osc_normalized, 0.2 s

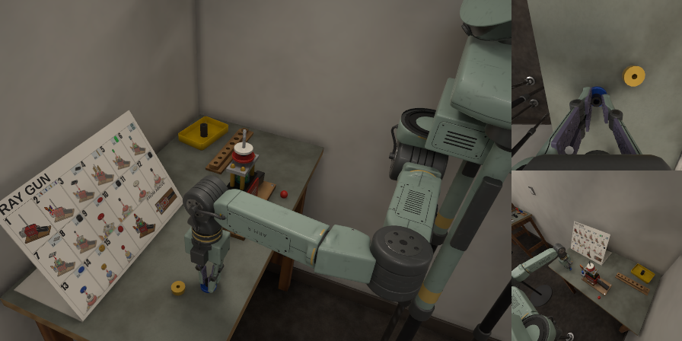R 570 371 800, -1 0 -100, 100 8 -1, 16. Base. Camera 244 870 1571, 33 -72 -61, -89 -45 6

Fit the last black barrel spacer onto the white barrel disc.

[0.002, -0.003, 0.154, 0.000, 0.000, 0.000, 0.80, 0.000, 0.000, 0.000]
